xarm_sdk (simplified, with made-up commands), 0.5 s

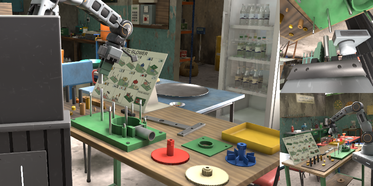R 275 -275 225, -9 40 -91, -97 -23 0, 16. Base. Camera -1087 -109 474, 95 -22 -24, -22 -97 1
arm.set_servo_cartesian([275.2, -275.1, 224.5, -179.7, 23.9, -76.5])
arm.set_gripper_position(148)
base.move(0.0, 0.0, 0.0)

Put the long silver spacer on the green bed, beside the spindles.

arm.set_servo_cartesian([257.4, -276.3, 219.6, -180.1, 24.2, -76.5])
arm.set_gripper_position(104)
